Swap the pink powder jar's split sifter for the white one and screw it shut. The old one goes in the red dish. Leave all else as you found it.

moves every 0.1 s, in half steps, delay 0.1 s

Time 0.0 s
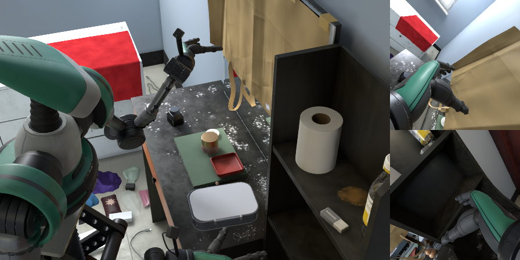C537 R517741451567518572573503431096t515488623i521606624m504606625r487607622l472604602e388762420 L501693615579514559561482423096t515512623i521394624m504394625r487393622l472396602e433751581

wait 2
Li501500500r500511501l500502501
Li502500500m501500500r500542494l502524507
Lm502500500r502564467l506554496
Lr503552448l507562468
Li501500500r502524454l504539454
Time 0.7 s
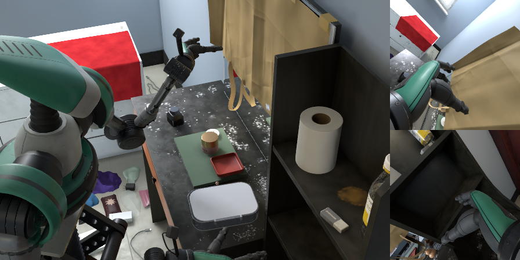C537 R517741451567517572573503431096t515488623i521606624m504606625r487607622l472604602e388762420 L501693615579514559561482423096t515512623i523395624m505394625r488448604l476435606e433751581

Lr501504475l502512462
Ll500499483
Lr500500498
Lr500500498
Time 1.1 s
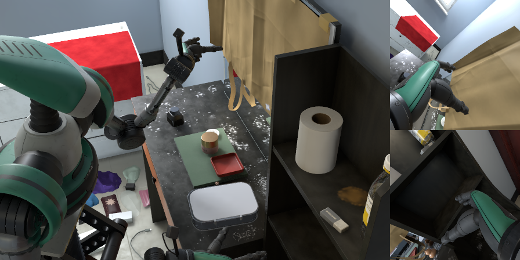C537 R517741451567517572573503431096t515488623i521606624m504606625r487607622l472604602e388762420 L501693615579514559561482423096t515512623i524395624m506394625r490460568l478461561e433751581

Ri501500500r500489501l500498501 Ll501500499
Ri502500500m501500500r500458494l502476507
Rm502500500r502436467l506446496
Rm502500500r503448447l507438468
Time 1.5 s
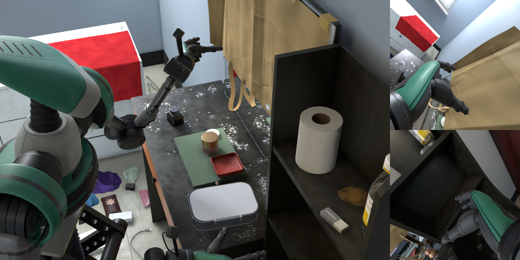C537 R517741451567517572573503431096t515488623i523605624m505606625r488564615l474579609e388762420 L501693615579514559561482423096t515512623i524395624m506394625r490460566l479461560e433751581

Ri501500500r502477454l504461454
Rr501496475l502488462
Rr500500493l500501483
R500500500i500498501r500500497l501500495 Li500502501
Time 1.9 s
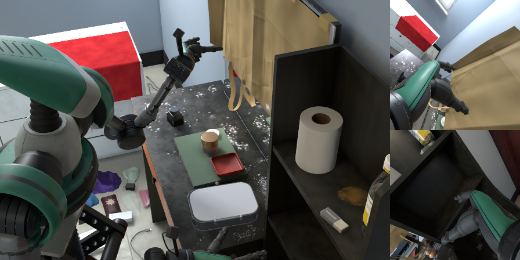C537 R517741451567517572573503431096t515488623i524605624m506606625r490540568l478539561e388762420 L501693615579514559561482423096t515512623i524395624m506394625r490460566l479461560e433751581

R499500504t500506501i500492501m500494500r500500498l500500498 L504506499502504507500t500494501i500508501m500506500e496506493
R497500510500498500500t500511501m500489500 L511516499506512518500t500489501m500511500e490512483
R498500514t500508501l500500499 L515522498508518525500t500492501m500505500e483512487
R498500514501498498500t500505500i500497500m500495500 L517526498507520527500t500495500i500503500m500505500
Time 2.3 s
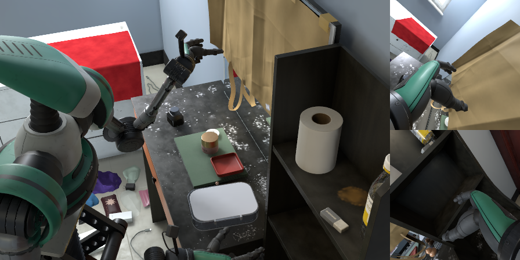C537 R516741453567518572573503432085t515497624i524597625m506597625r490540566l478539560e388762420 L503696614582522553556491418085t515503624i524403625m506402625r490460566l479461560e430753579

R497500518502496499500t500504501i500497500 L518528496509520529500t500496501l500500499
R496502522502496499500t500509501i500495500m500497500r500501498l501500498 L516528496509520529500t500491501i500505501m500505500r500499498l500500498
R496502524501496498500t499500500i500499500m500499500r500501500l501500500 L514528495509520527500t500498500i500501500m500501500r500499500l500501500
R495502526501494498500t500498500i500501500 L514528495509520527500t500502500
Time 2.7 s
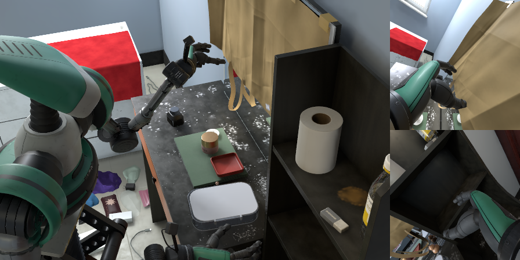C537 R516741458565516574575503434076t515503625i523593625m506594625r490541565l479539559e387762422 L507703613583536542543508410075t515497625i524407626m506405625r490460565l479461559e425754581

R495502528502494499500r500500501l500500501 L514528495509520527500t500505499r500500501l500500501e472496519
R497502528502494499500 L512530493509522527500e470494521
R496502530502494499500 L510530492511522528500
R494502529502494499500 L510530494512522526500
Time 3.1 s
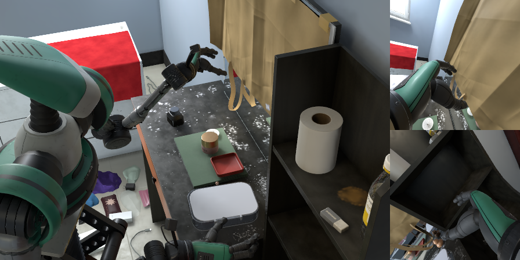C537 R515742464562514578578503438081t515499625i524595626m506595625r490541566l479539560e388763423 L509711611580551532525522406081t515501624i524405626m506404625r490459566l479461560e419753585

R494502529 L508530494510524525500
R496502530501494498500 L506530491510524525500
R496502530502494499500 L506530491512524526500
R494502529502494499500 L505530491512524524500e470488521
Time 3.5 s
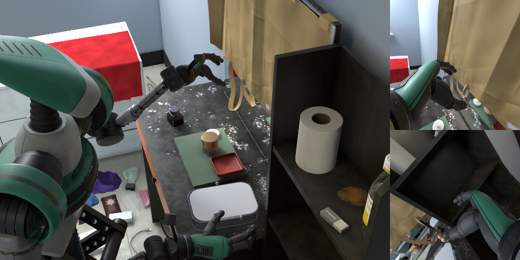C537 R514742471559512580580503441081t515499625i524595626m506595625r490541566l479539560e388763426 L511718609574564523502532405081t515502624i524405626m506404625r490459566l479461560e412752588

R494502529502494499500e505500497 L503530490512524524500e468486520
R496502530501494498500e510498486 L503530490510524523500e471486517
R496502530501494498500e509498490 L501530490510524523500
R496504530502494499500e506500500 L501530490513526522500
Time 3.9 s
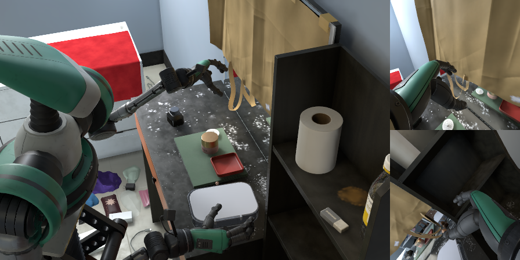C537 R512743477555511583583502444081t515499625i524595626m506595625r490541566l479539560e389763425 L511725607565575516478538410081t515502624i524405626m506404625r490459566l479461560e406749592

R494502529502494499500 L499528489513528520500
R494500529502494499500 L498528491513526520500
R496502530502494499500 L496528491513526520500
R496504530501494498500 L497526489513528520500
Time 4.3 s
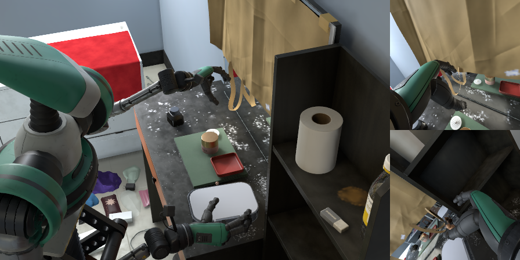C537 R511744484552508585585503448081t515499625i524595626m506595625r490541566l479539560e390763426 L510732605555583512455542421081t515502624i524405626m506404625r490459566l479461560e399745595

R496502530501494498500 L495526488511528520500
R496500530502494499500 L494526490511528520500
R494502529502494499500 L494526490514528518500
R494504529 L492524490514528516500
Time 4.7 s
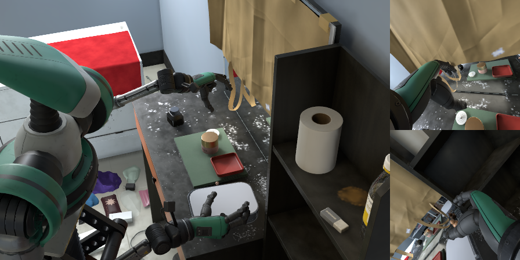C537 R510744491548507588588502452081t515499625i524595626m506595625r490541566l479539560e391763428 L508738602545589509433540437081t515502624i524405626m506404625r490459566l479461560e394741598

R496502530501496498500 L491524487512530516500e474474518
R496502532502494499500 L490524489513530514500e474470518
R496502530502494499500 L490522489513530514500
R494502529502494499500 L490520489513530514500
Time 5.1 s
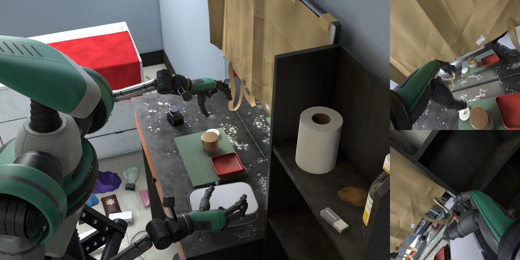C537 R509745498545505589589502455081t515499625i524595626m506595625r490541566l479539560e392764431 L506744600536593509417537458081t515502624i524405626m506404625r490459566l479461560e389735602

R494502529502494499500 L490520489513532512500
R496502530502494499500 L490520489513532512500
R496502530501494498500 L489518489514532510500
R496502530501494498500 L489518489514532508500
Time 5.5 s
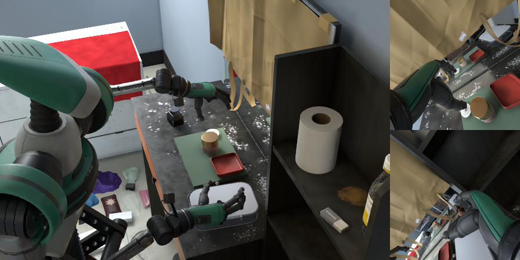C537 R508746505541504591591501459081t515499625i524595626m506595625r490541566l479539560e393764433 L503748598531595511407532483081t515502624i524405626m506404625r490459566l479461560e385730604

R494502529502494499500 L489516489514532508500
R494502529502494499500 L489514489512532507500
R497502528501494498500 L489514489513532506500
R497502528501494498500 L488512491514532504500e486464513
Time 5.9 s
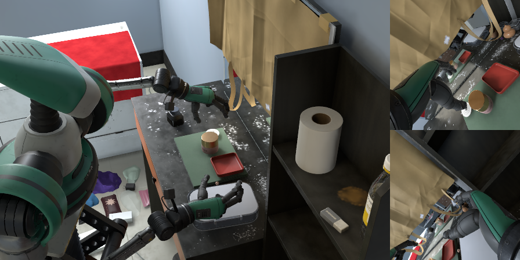C537 R507746511537502593593501463081t515499625i524595626m506595625r490541566l479539560e395764435 L501751595529595514404528510081t515502624i524405626m506404625r490459566l479461560e382724606

R495502528502496499500 L488510491514534504500e489472510
R496502524502496501500 L488508491516534502500e492492500
R497502520500496500500 L490508491515532500500e496508493
R498500516501496498500 L490506491515532500500e494514490
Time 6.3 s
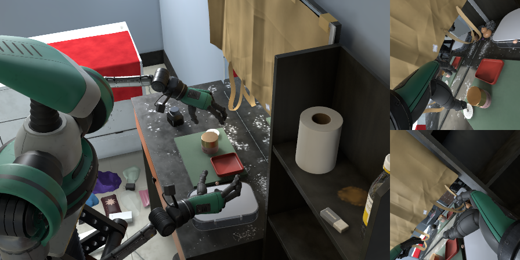C537 R506747517533501594594500467081t515499625i524595626m506595625r490541566l479539560e397764436 L498754593532593517411523539081t515502624i524405626m506404625r490459566l479461560e380721607

R498502514 L490504491515530498500e498506493
R498500514500498500500 L491502494513526497500e495504495
R497500512500498500500 L495500497507518498500e497506495
L499498498502508499500
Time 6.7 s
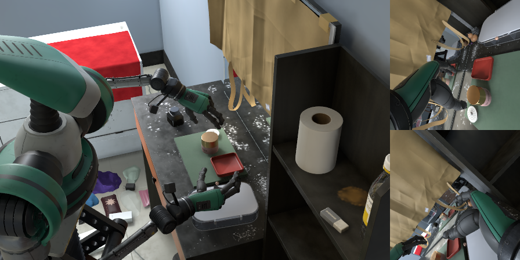C537 R506747520532500595595500468081t515499625i524595626m506595625r490541566l479539560e398764437 L497754592536591519419521555081t515502624i524405626m506404625r490459566l479461560e379723606

hold
hold
L500502500499500502500
R499504502 L503514505495500511500
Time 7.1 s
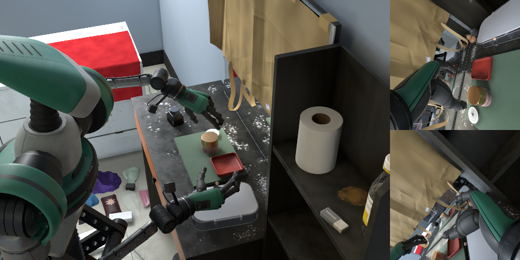C537 R506747520532500595595500468081t515499625i524595626m506595625r490541566l479539560e398764437 L497754592536591519419521555081t515502624i524405626m506404625r490459566l479461560e379723606

R499508504 L506528510490500520500
R498514506 L508538515486500527500
R498520508 L510542515483500531500
R497522510 L510544515483500533500
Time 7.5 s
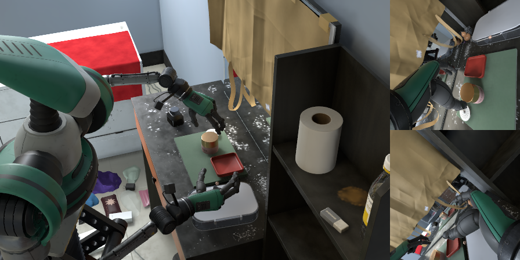C537 R505750521532500595595500468081t515499625i524595626m506595625r490541566l479539560e397764438 L498762594518598509417510554081t515502624i524405626m506404625r490459566l479461560e388719611

R495524509 L510544515485500531500
R496524507 L507544512490500522500
R498520508 L502538507494500513500
R498514506 L499528502497500505500
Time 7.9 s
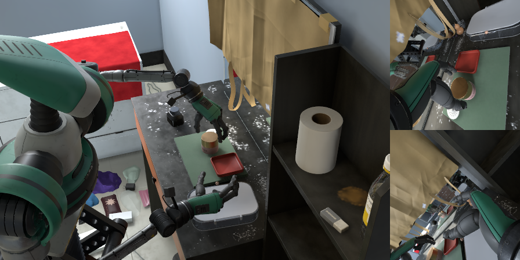C537 R505755523532500595595500468081t515499625i524595626m506595625r490541566l479539560e396764440 L499772596500600500416500554081t515502624i524405626m506404625r490459566l479461560e397716614

R497510503 L500518500
R498506501 L500510500
R499502502
hold
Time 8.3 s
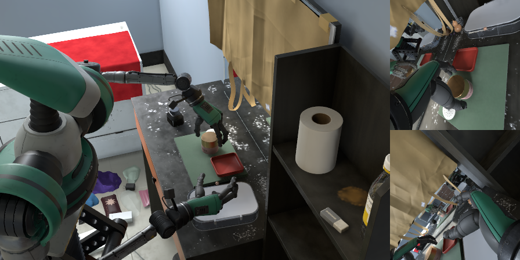C537 R504757523532500595595500468081t515499625i524595626m506595625r490541566l479539560e396764440 L499774596500600500416500554081t515502624i524405626m506404625r490459566l479461560e397717614

hold
hold
hold
R501498498
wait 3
L500500500500496500500t500494500i500504500m501505500
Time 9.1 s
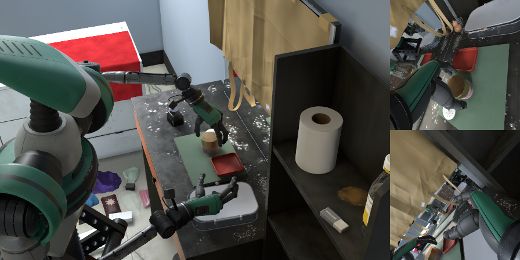C537 R504757523532500595595500468081t515499625i524595626m506595625r490541566l479539560e396764440 L499774596500600500416500554081t515502624i524405626m506404625r490459566l479461560e397717614

L500500500500494500500
Lt500494500i500504500m500505500
Lt500494500i500504500m500505500
Lt500494500i500504500m500505500
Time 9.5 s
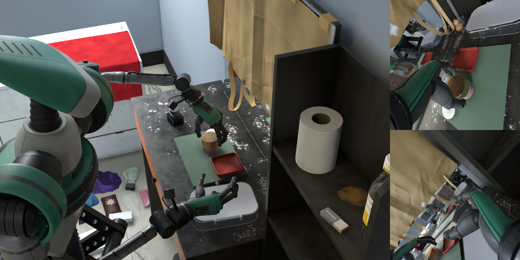C537 R504757523532500595595500468081t515499625i524595626m506595625r490541566l479539560e396764440 L499774596500600500414500551067t515494624i523411626m506411625r490459566l479461560e397717614

Lt500495500i500504500m500505500
Lt500495500i500504500m500505500
Lt500495500i500504500m500505500
Lt500500501i500504500m500505500
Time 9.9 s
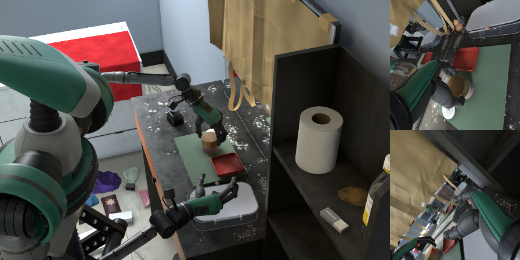C537 R504757523532500595595500468081t515499625i524595626m506595625r490541566l479539560e396764440 L499774596500600500414500552058t515490624i523415626m506417625r490459566l479461560e397717614

Lt500501500i500504500m500505500
Li500505500m500501500
Lt500501500i500505500m500499500
Li500505500
Lt500493500i500503500m500504500
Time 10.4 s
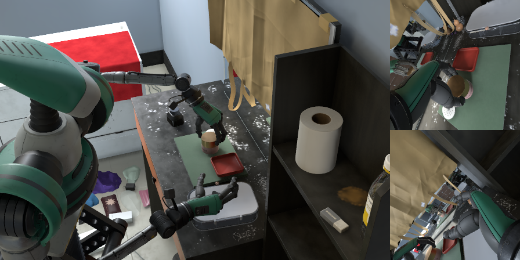C537 R505757523532500595595500468081t515499625i524595626m506595625r490541566l479539560e396764440 L499774596500600500414500552057t515491624i524420626m506418625r490459566l479461560e397717614

Lt501476497i499510498m500512497r500500498l500500498
L500498500t503462492i498517497m499518495r500500497l501500497
L501486498500502500500t503459489i498520495m499519494
L500474492500506500500t503459488i498522495m499521494r500500497l501499497
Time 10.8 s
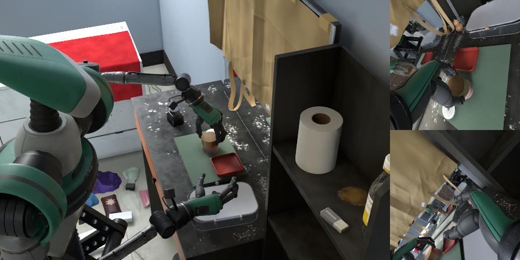C537 R504757523532500595595500468081t515499625i524595626m506595625r490541566l479539560e396764440 L499774596500600500414500552051t515488624i523422625m506421625r490459564l479461558e397717614

L506462471500522500500r500500497
L510456447500538500500l501500498
L511458435500548500500r500500497l500500498e552468516
L512464433502552501500
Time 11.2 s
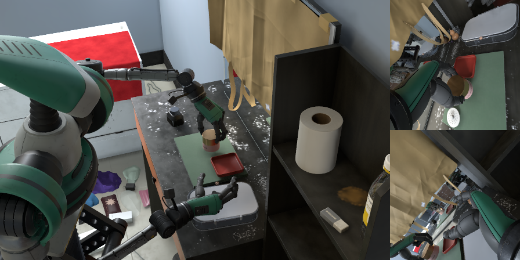C537 R504757523532500595595500468081t515499625i524595626m506595625r490541566l479539560e396764440 L501765587500600500430500572051t515488624i523422625m506421625r490460561l479460555e404713617

L514470433500554500500r500499497l500500498
L513472435500554500500
L512474439500554500500r500499498l500499498
L510476440499554502500
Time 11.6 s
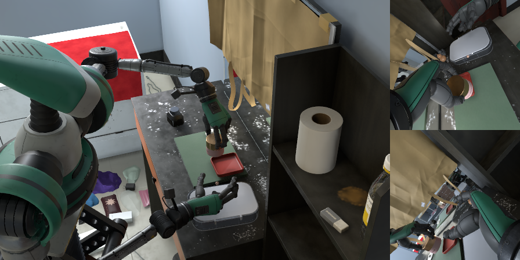C537 R504757523532500595595500468081t515499625i524595626m506595625r490541566l479539560e396764440 L503760574500600501460499592051t515488624i523422625m506421625r490459558l479460553e419701619

L510476440499554502500
L512474441500554500500r499499499l500499499
L513474437498554499500e588416459
L511476437498550499500e578442455
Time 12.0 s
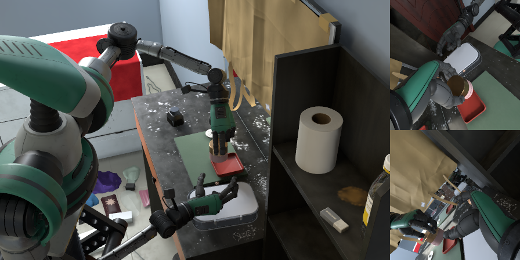C537 R505757523532500595595500468081t515499625i524595626m506595625r490541566l479539560e396764440 L506754561500600501500499600051t515487624i523422625m506421625r490458557l478459551e439679613

Re507500488 L507486458498532499500e548472469
hold
R498498501e513500481
Re517500476 L498498501
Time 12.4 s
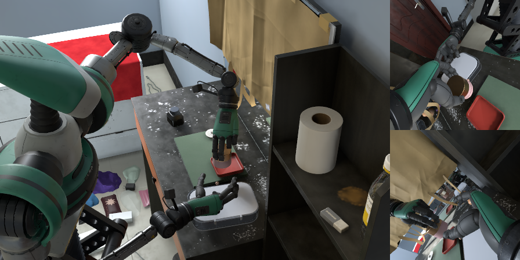C537 R504757523532500595595500468081t515499625i524595626m506595625r490541566l479539560e398764438 L508752554500600500520500598051t515488624i523422625m506421625r490458556l478458551e445676609

Re518498478
R500500500502498501500e516498479
Re519496476
R498500501e522496473
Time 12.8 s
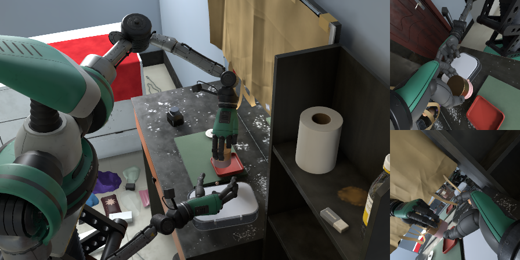C537 R505757523531500595595500469081t515499625i524595626m506595625r490541566l479539560e402764433 L507752554500600500519500598051t515488624i523422625m506421625r490458556l478458551e445676609

Re527494470
R498500499e532492467
R501500504e534490472 L503494490500506500500
R505500520e530492498 L508484463500526500500t502460488r500499499
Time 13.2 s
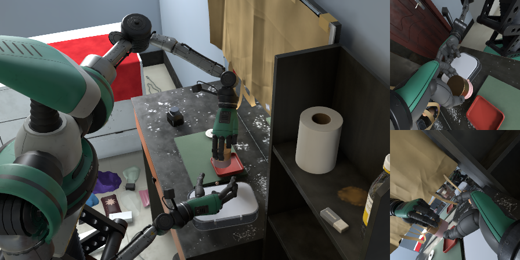C537 R504757523531500595595500469081t515499625i524595626m506595625r490541566l479539560e408762426 L507752554500600500520500598051t515488624i523422625m506421625r490458556l478458551e445675609

R511500536e522498527 L512476441502540501500
R516498548 L511478443500534500500
R517498552 L506486460500520500500
R515498552 L503490482500510500500
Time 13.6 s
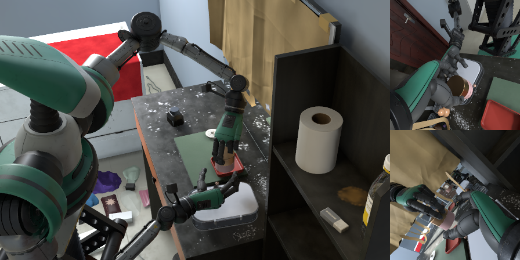C537 R507756532531499595595500469081t515499625i524595626m506595625r490541566l479539560e412762435 L510748543500600500542500591051t514487624i523422625m506421625r490457556l478458551e456671600

R513498545
R508498533
R504500522
R502500509
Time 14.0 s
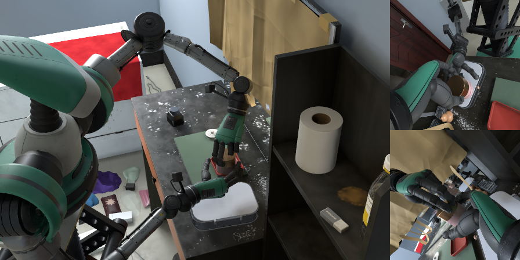C537 R510756541531500595595500469081t515499625i524595626m506595625r490541566l479539560e414761443 L510747542500600500545500589051t514488624i523422625m506421625r490457556l478458551e456670599

hold
hold
hold
R502500494t500501500i500497500m500496500 L500500500500502500500
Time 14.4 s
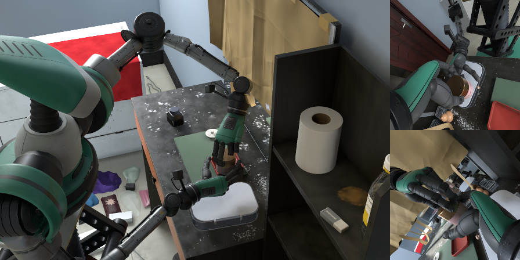C537 R510756541531500595595500469081t515499625i524595626m506595625r490541566l479539560e414761444 L510747542500600500545500589051t514488624i523422625m506421625r490457556l478458551e456670599

R502500486t500503500i500496500m500495500 L500500500500504500500
R503502482i500496500m500495500 L500498500500504500500
R502502484i500496500m500495500
R501500490t500502499i500496500m500495500
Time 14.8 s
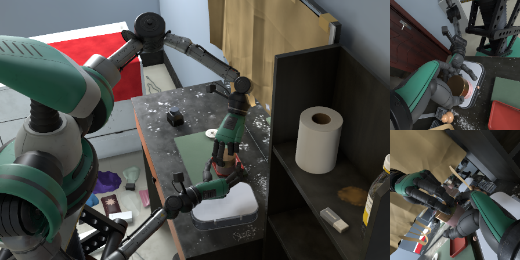C537 R511757538531500595595500469072t515502625i523590626m506588625r490541566l479539560e414761441 L510747542500600500547500588051t514488624i523422625m506421625r490457556l478458551e457670599

Ri500496500m500495500
Rt500503500i500496500m500495500
Rt500505500i500496500m500495500
Rt500506500i500496500m500495500
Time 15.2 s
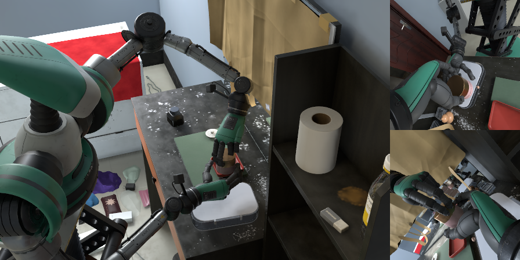C537 R511757538531500595595500469065t515505624i523585625m506584625r490541566l479539560e414761441 L510747542500600500547500588051t514487624i523422625m506421625r490457556l478458551e457670599

Ri500495500m500501500
Rt500505500i500495500
Rt500505500i501500500
Rt500505500i500501500
Rt500506500i500497500m500497500
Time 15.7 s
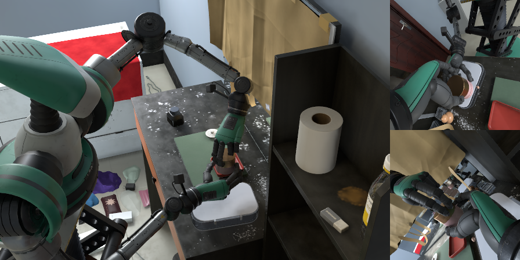C537 R511757538531500595595500469058t515511624i524583626m506584625r490541566l479539560e414761441 L510747542500600500547500588051t514487624i524422625m506421625r490457556l478458551e457670599

Rt501520498i499487499m500489498r500500498l500500498
Rt503533493i498479497m500482496r500500497l501500497 L498498499500496500500
Rt503538490i498477496m500480495 L498498499500478500500
Rt504540489i498476496m500480495r500500497l501501497 L500498500500454500500
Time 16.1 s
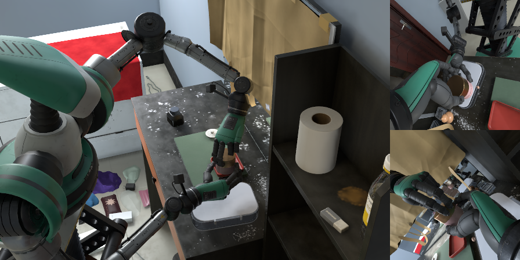C537 R511757537531500595595500469053t515514624i524582625m506582625r490540564l479539558e414761441 L510747542500600500544500590051t513487624i524422625m506420625r490457556l478458551e455670600

Rr500500497 L500498500501428498500t507460489m500521494
Rm500479494l500500498 L501498502501410498500
Rr500500497l500500498 L501498502499402498500t513460489m499522493e431498542
L501498502501402498500
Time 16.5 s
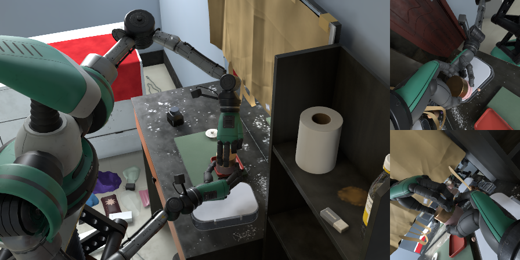C537 R511757538531500595595500469053t515514625i524582626m506582625r490540560l479540555e414761441 L510747542500600500480500598051t512488624i524423625m507420625r490457556l478458551e443671609

Rt503540488r500501497l500501498 L500498500500412500500
L498500499500426500500e481412470
L498500501502436499500
Rt505541488m499481495r500501498l500501498 L499500504502454499500
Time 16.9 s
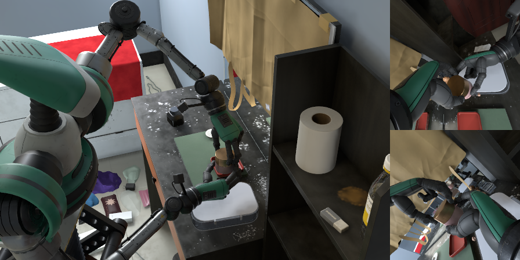C537 R510757538531500595595500469053t514513625i524581626m506581625r490541558l479541553e414761441 L510747541500600499434500575051t515488624i524423625m507421625r490457556l478458551e438654603

L498500501502472501500e510432440
L497502503502480501500
Ri497478495r499501499 L500502506502482501500e512450441
L500500506502482501500e510454439
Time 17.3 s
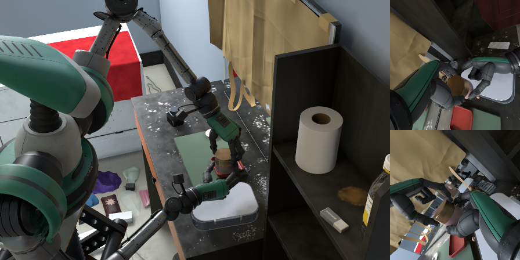C537 R510757538531500595595500469053t514513625i524580626m506581625r490542556l478542551e414761441 L510747542501600499419501559051t516488624i524422625m507421625r490457556l478458551e440641591

L496502501501484502500e506472460
L494502500501484502500
L498500501502484501500
L500500506502482499500e488548559
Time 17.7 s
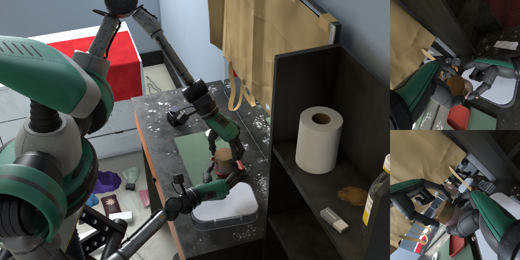C537 R510757538531500595595500469053t514512625i524579625m506580625r490542556l478542551e414761441 L510747541499600499413500549051t516488624i524422625m507421625r490457556l478458551e439642592

L499500504502482499500
Rt507542487i498480496m500483495r500501500 L499500502502482499500
L498500499502462501500
L498500501502428501500e522532512
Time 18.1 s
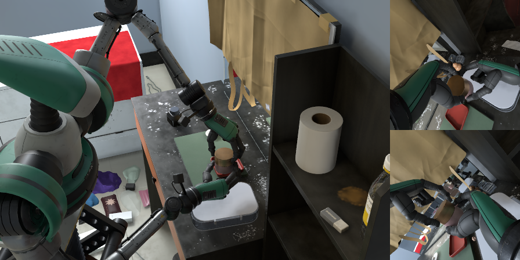C537 R510757538531500595595500469053t514512625i524580625m506580625r490543556l478542551e413761441 L510747541500600499406500535051t516488624i524422625m507421625r490457556l478458551e438650600

L499500504502406501500
L501498502502402499500
L500500500502402499500m499520494e567504450
L498500499502400501500e572528457
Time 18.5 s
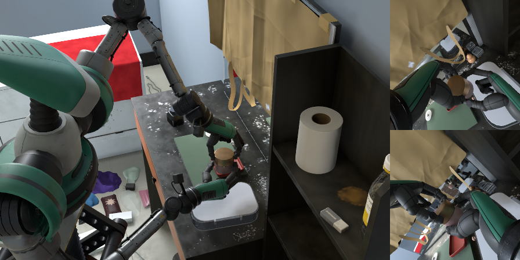C537 R510757538531500595595500469053t514512624i524580625m506580625r490543556l478542551e413761441 L510746542500600499405500469051t517488624i524422625m507421625r490457556l478458551e450652594

R502500499 L498500499500400500500e570542463
L498498499500402500500t502459488e564542461
L498498499500416500500e552536462
L496500499502434501500
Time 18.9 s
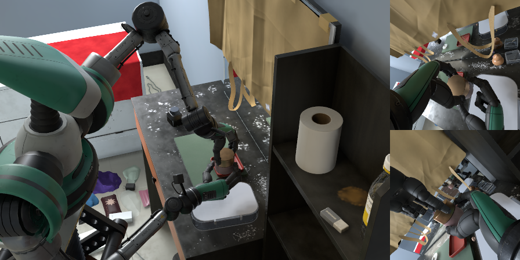C537 R510757538531500595595500469053t515512624i524580625m506580625r490543556l478542551e414761441 L510746542501600500451500413051t517488624i524422625m506421625r490457556l478458551e463660586

L496500499500458500500
L498498499499482502500
L498498499499496502500t501459488
L498500499
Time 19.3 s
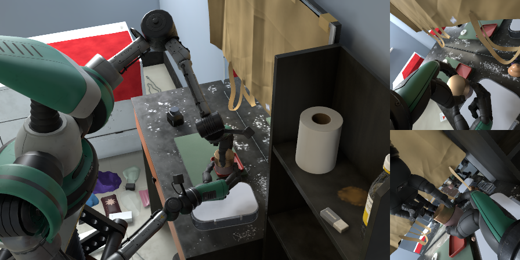C537 R510757538531500595595500469053t515512624i524580625m506580625r490543556l478542551e413761440 L510746542500600500476500403051t517488624i524422625m506421625r490457556l478458551e466661582

Lt500461490i497521496m500519495
L498500499500500500500t500481497i499510498m500509498
L498500499500496500500t501500500i501500500m500501500
Lt500501500i500499500m500499500
